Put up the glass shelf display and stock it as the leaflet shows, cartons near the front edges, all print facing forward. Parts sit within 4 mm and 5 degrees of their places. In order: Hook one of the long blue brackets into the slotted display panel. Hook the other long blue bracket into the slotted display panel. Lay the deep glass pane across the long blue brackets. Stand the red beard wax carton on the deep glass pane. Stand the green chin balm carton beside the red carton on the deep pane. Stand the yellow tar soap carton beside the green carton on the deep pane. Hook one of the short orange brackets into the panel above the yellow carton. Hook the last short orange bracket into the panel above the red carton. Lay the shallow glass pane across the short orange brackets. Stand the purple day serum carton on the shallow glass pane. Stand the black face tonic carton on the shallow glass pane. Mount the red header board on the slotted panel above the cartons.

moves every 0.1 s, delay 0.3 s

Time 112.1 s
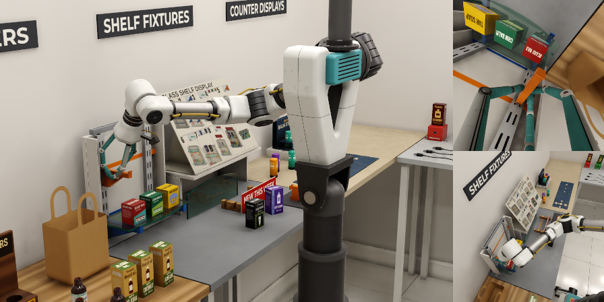C516 R411654736462588528442501419010t500483699i506507697m496507697e524605744

hold
hold
hold
hold
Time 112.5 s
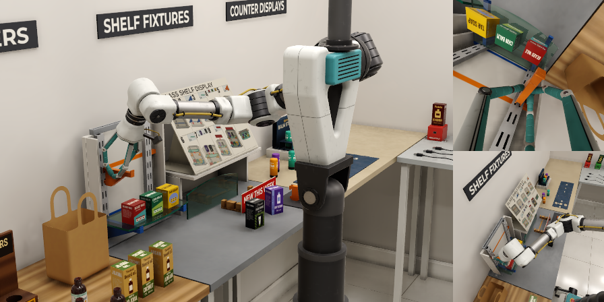C516 R413654734462588528442501419010t500483699i506507697m496507697e525606745

R508498497e505499506
R515498497
R524498502
R530498511
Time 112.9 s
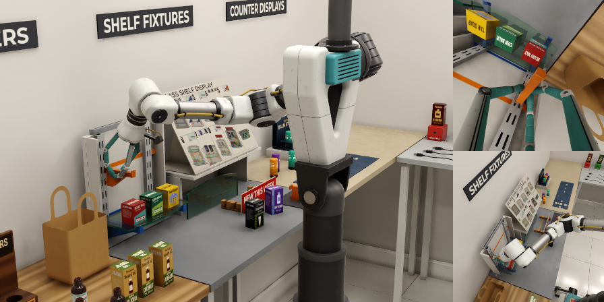C516 R414654734462588528442501419010t500483699i506507697m496507697e526606745

R533499525501500500500
R534499539
R534499548501499499500
R534500551501499499500
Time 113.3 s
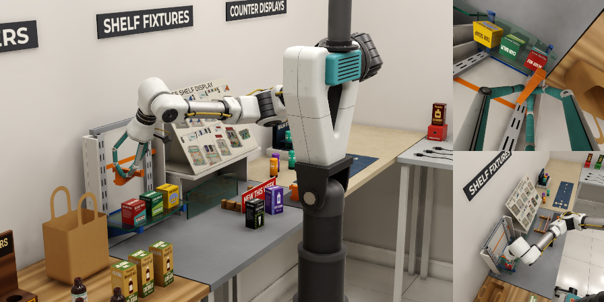C516 R423654737462588528442501419010t500483699i506507697m496507697e533608751

R534500551
R534500551502500499500
R534499550
R531499549
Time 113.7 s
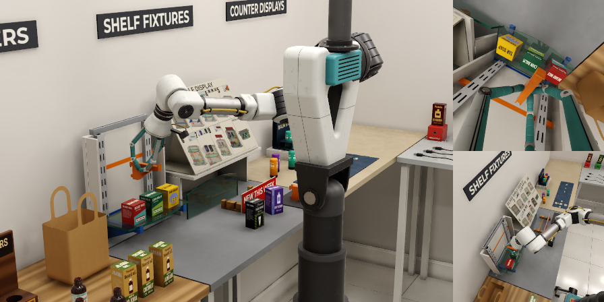C516 R434654754462588529443502418010t500483699i506507697m496507697e547607760

R522500545e531488515
R511501539501499499500
R500500530
R494500521
